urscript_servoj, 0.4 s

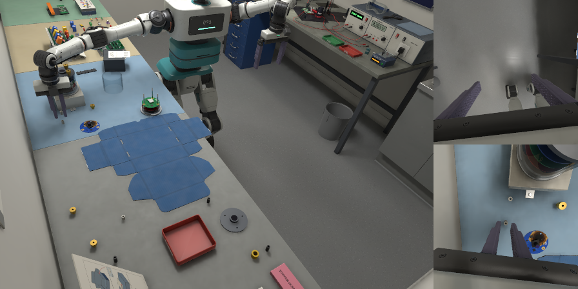R joints 50 82 -31 38 -108 97 -43, 292 -779 52, 0 0 -100, 8 100 0, 25. L joints 122 29 -104 81 -63 97 -129, 490 155 235, 0 0 -100, 0 -100 0, 128. Torso joints 296. Base. Camera 1510 -823 948, -59 44 -68, 50 86 11
servoj([0.8752, 1.4250, -0.5461, 0.6699, -1.8932, 1.7011, -0.7458]) # right
rq_move(206) # right
servoj([2.1361, 0.5053, -1.8065, 1.4215, -1.0934, 1.6949, -2.2530]) # left
rq_move(0) # left
set_torso([0.296])
set_base([0.000, 0.000, 0.0000])

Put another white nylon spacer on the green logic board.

servoj([0.8251, 1.4204, -0.5456, 0.6669, -1.8585, 1.6641, -0.6176]) # right
